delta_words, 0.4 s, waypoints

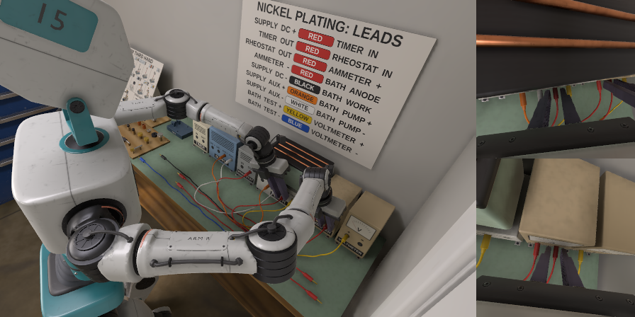R 342 713 563, 39 91 14, 72 -20 -66, 23. L 210 712 687, 44 90 -6, 68 -37 -63, 23. Base. Camera 778, 5 63 78, 100 -7 0

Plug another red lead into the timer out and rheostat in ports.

R left 1 up 1 near 1 tipaway 0 open 3 L right 0 tipaway 0 open 3 B500500500
